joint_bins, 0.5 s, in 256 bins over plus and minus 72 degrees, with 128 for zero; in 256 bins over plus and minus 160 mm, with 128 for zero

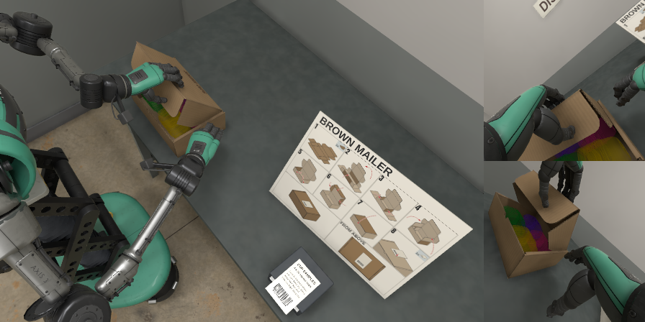R joints -7 46 -13 114 62 -33 -24, 441 -184 925, 30 23 -93, 72 58 38, 96, tips 15 -12 123, 21 104 125, 4 106 125, -13 107 121, -28 105 102. L joints 47 22 -79 117 -15 -93 78, 443 -34 1027, 47 2 -88, -88 1 -47, 47, tips 15 -19 124, 21 -81 126, 4 -82 125, -13 -82 122, -27 -80 109. Torso joints 375. Base. Camera 198 -655 1794, 31 38 -87, 79 -61 2

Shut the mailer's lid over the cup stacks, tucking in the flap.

185 109 104 64 165 90 67 255 128 128 128 128 128 128 128 128 128 128 128 128 128 128 128 128 128 128 128 128 128 128 11 127 132 131 128 131 128 128 134 127 129 131 128 128 130 128 128 128 128 128
